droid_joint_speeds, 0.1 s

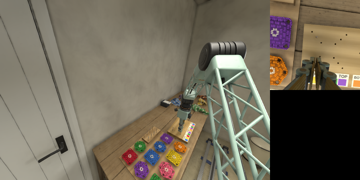R joints 18 43 99 0 37 -62, 789 -248 90, 0 0 -100, 70 -72 0, 2. Torso joints 125. Base. Camera 73 210 776, 94 0 -34, 0 -100 0

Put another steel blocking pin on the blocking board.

[0.00, 0.04, 0.00, 0.00, -0.05, 0.00, 1.00, 0.000, 0.000, 0.000, 0.00]
